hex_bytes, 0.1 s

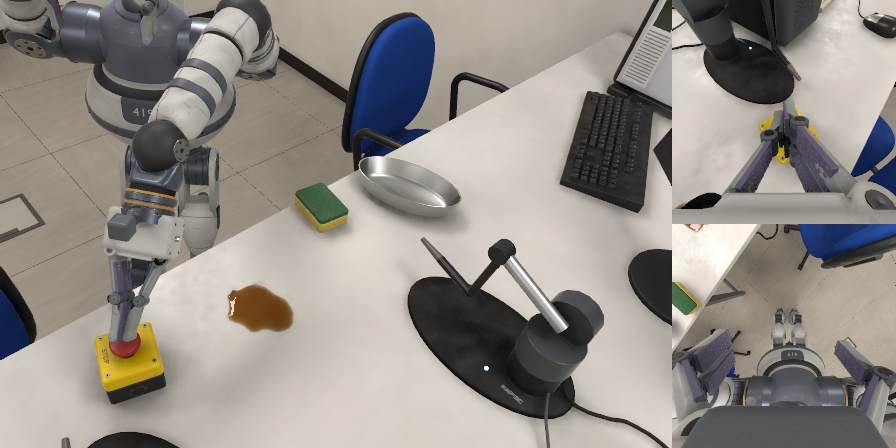R -302 397 766, 0 100 0, -100 0 3, 120. L -197 592 384, -10 69 -72, -99 0 14, 0. Camera 707, 8 70 71, 99 -11 0

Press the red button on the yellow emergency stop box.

8097F980A8008008000008417FE7D880481D7FFEAA
